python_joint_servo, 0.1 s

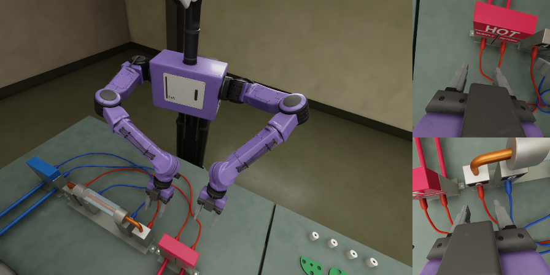R joints 89 2 71 74 42 83 -112, 580 47 130, 44 -8 -89, -19 -98 -1, 56. L joints 121 48 37 107 68 44 -141, 573 247 163, 44 -9 -89, -19 -98 0, 58. Torso joints 820. Base. Camera 867 244 876, -71 -10 -70, -25 96 12
right.servo_j([1.547, 0.036, 1.247, 1.295, 0.727, 1.455, -1.949])
right.gripper.move(0.056)
left.servo_j([2.109, 0.843, 0.654, 1.868, 1.181, 0.771, -2.454])
left.gripper.move(0.058)
torso.move(0.820)
base.move(0.000, 0.000, 0.000)

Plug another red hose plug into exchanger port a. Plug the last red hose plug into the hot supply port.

right.servo_j([1.671, 0.069, 1.274, 1.520, 0.741, 1.602, -1.878])
right.gripper.move(0.061)
left.servo_j([2.216, 0.908, 0.625, 1.963, 1.182, 0.834, -2.486])
left.gripper.move(0.061)
